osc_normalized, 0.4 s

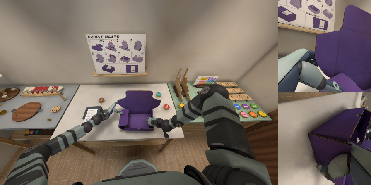R 439 -152 20, 58 -28 -77, 22 96 -19, 14, tips 13 31 101, 17 57 104, 4 57 104, -10 56 102. L 532 73 105, 5 -91 -40, -95 8 -29, 76, tips 14 3 105, 18 -88 105, 3 -84 105, -10 -82 102. Base. Camera 127 -6 726, 66 -8 -75, -11 -99 0

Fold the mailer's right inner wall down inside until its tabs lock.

[0.005, 0.017, 0.001, 0.091, -0.015, 0.005, 0.80, 0.000, 0.000, 0.000, 0.000, 0.000, 0.000, 0.000, 0.000, 0.000, -0.001, -0.009, 0.000, 0.028, 0.200, 0.042, -0.005, 0.001, 0.060, 0.45, 0.005, -0.132, -0.024, 0.000, 0.099, 0.004, 0.001, 0.076, -0.002, 0.000, 0.032, 0.000, 0.000, 0.000, 0.000]
